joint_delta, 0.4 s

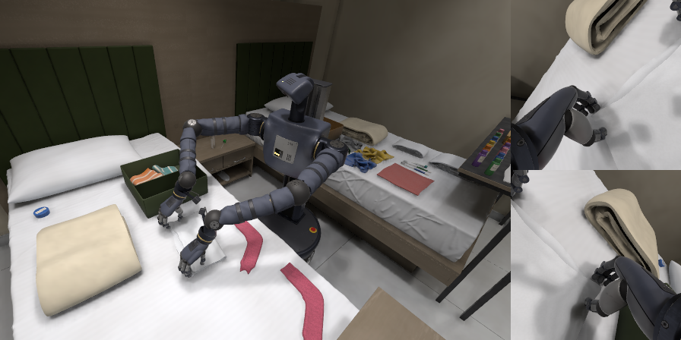R joints 91 39 -110 87 57 -61 71, 636 -233 606, -10 -8 -99, 98 -18 -8, 39, tips 16 20 124, 21 74 125, 4 74 125, -13 74 122, -28 76 109. L joints 86 2 -109 45 83 -46 24, 718 5 605, -4 13 -99, -91 42 9, 38, tips 15 -20 124, 21 -74 125, 4 -73 125, -13 -74 122, -27 -76 109. Torso joints 416. Base. Camera 1055 478 1437, -68 -47 -56, -60 79 7

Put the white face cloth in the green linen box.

R501505483523416518568501t500500500i500501500m500500500r500500500l500500500 L503524484547437567575500t500501500i500500500m500500500r500500500l500500500 B500500500
